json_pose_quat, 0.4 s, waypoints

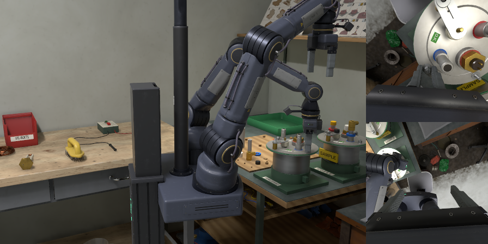R 413 -163 495, 0 0 -100, 0 -100 0, 110. L 476 -12 176, 0 0 -100, 43 90 0, 21. Base. Camera -293 -1360 655, 19 95 -25, 98 -20 -1
{"right": {"position": [0.413, -0.163, 0.495], "rotation": [0.000, -1.000, 0.000, 0.001], "gripper": 0.110}, "left": {"position": [0.476, -0.012, 0.176], "rotation": [0.000, 0.221, 0.975, 0.000], "gripper": 0.021}, "base": [0.000, 0.000, 0.000]}

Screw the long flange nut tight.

{"right": {"rotation": [0.000, -1.000, 0.000, 0.000]}, "left": {"position": [0.477, -0.012, 0.176], "rotation": [-0.001, 0.220, 0.975, 0.000], "gripper": 0.000}}
